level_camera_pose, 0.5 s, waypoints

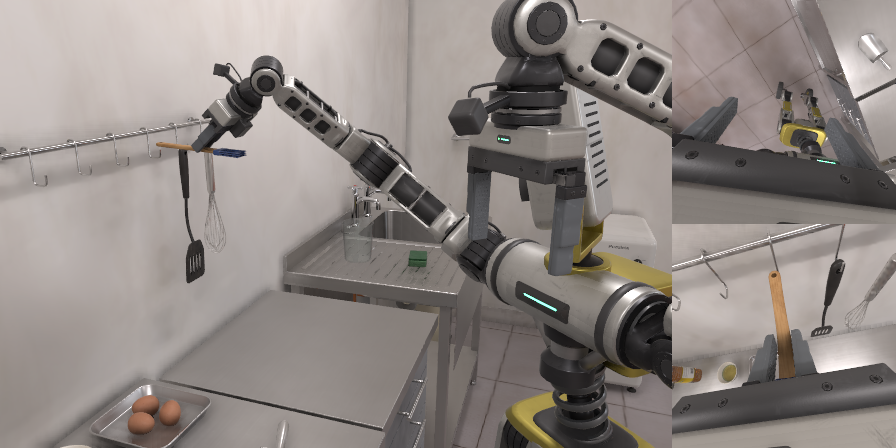R -279 161 1168, -70 66 27, 35 0 94, 20. L 179 179 542, 0 100 0, -41 0 91, 110. Camera 719, 0 28 96, 100 1 0
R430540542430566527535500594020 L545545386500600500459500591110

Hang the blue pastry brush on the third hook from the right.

R424562546407512535535499594001
